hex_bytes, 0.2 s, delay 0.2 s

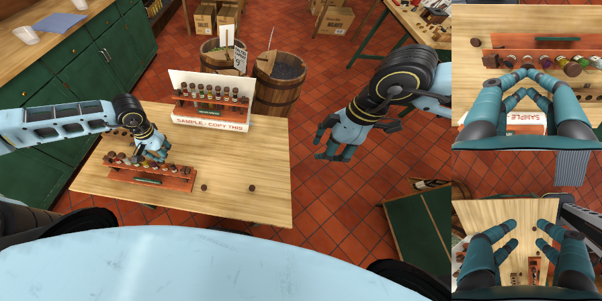R 270 375 225, 0 100 0, -17 0 -98, 30, tips 19 -23 131, 19 23 131, -19 23 131, -19 -23 131. L -241 518 287, 1 100 -1, -99 1 16, 0, tips 18 8 131, 19 -7 131, -19 -7 132, -19 7 131. Base. Head 9 59. Camera 686, 0 86 51, 100 0 0

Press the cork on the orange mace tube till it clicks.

8038077FE800800800BC38008008008008008008008008008008008008067FA827800800800FFF8007977C080089F79780089279A80076379A800800800800800
